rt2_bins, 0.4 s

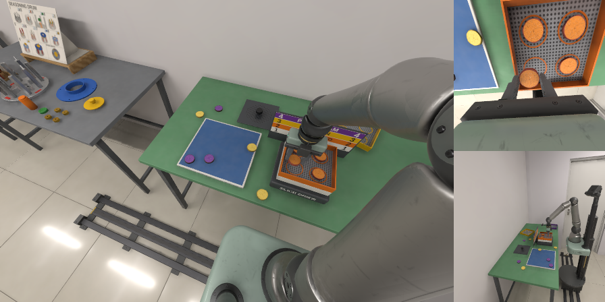R 395 66 157, -1 0 -100, 0 -100 0, 43. Base. Camera -1 175 687, 53 20 -83, 36 -93 0

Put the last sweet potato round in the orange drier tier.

0 129 117 97 128 128 128 159 128 128 128
